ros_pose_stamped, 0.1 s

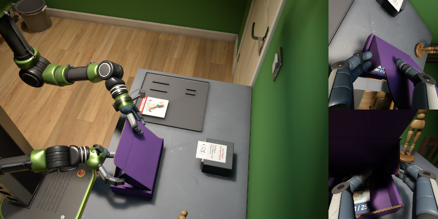R 576 -80 119, 94 -19 -28, -14 -98 17, 48, tips 0 -33 145, 12 33 146, -12 32 147. L 587 92 162, 52 -27 -81, 29 -84 46, 49, tips 0 34 145, 12 -32 146, -12 -32 147. Base. Camera 801 -460 1062, -13 58 -80, 98 22 0
right_pose: {position: {x: 0.5759, y: -0.0797, z: 0.1189}, orientation: {x: 0.799, y: -0.007, z: 0.591, w: 0.111}}
right_gripper: {position: 0.0485}
right_thumb: {thumb_x: 0.0000, thumb_y: -0.0329, thumb_z: 0.1453}
right_index: {index_x: 0.0115, index_y: 0.0334, index_z: 0.1464}
right_middle: {middle_x: -0.0115, middle_y: 0.0320, middle_z: 0.1469}
left_pose: {position: {x: 0.5867, y: 0.0921, z: 0.1618}, orientation: {x: 0.930, y: 0.205, z: 0.234, w: 0.195}}
left_gripper: {position: 0.0492}
left_thumb: {thumb_x: 0.0000, thumb_y: 0.0342, thumb_z: 0.1450}
left_index: {index_x: 0.0115, index_y: -0.0318, index_z: 0.1464}
left_middle: {middle_x: -0.0115, middle_y: -0.0324, middle_z: 0.1466}
base: {forward: 0.0000, left: 0.0000, turn_left: 0.000}

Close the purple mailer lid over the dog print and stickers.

right_pose: {position: {x: 0.5629, y: -0.0901, z: 0.1151}, orientation: {x: 0.799, y: -0.007, z: 0.591, w: 0.112}}
right_gripper: {position: 0.0465}
right_thumb: {thumb_x: 0.0000, thumb_y: -0.0335, thumb_z: 0.1456}
right_index: {index_x: 0.0115, index_y: 0.0290, index_z: 0.1465}
right_middle: {middle_x: -0.0115, middle_y: 0.0315, middle_z: 0.1466}
left_pose: {position: {x: 0.5800, y: 0.1014, z: 0.1524}, orientation: {x: 0.923, y: 0.200, z: 0.258, w: 0.203}}
left_gripper: {position: 0.0462}
left_thumb: {thumb_x: 0.0000, thumb_y: 0.0328, thumb_z: 0.1447}
left_index: {index_x: 0.0115, index_y: -0.0320, index_z: 0.1471}
left_middle: {middle_x: -0.0115, middle_y: -0.0300, middle_z: 0.1474}
base: {forward: 0.0000, left: 0.0002, turn_left: 0.000}
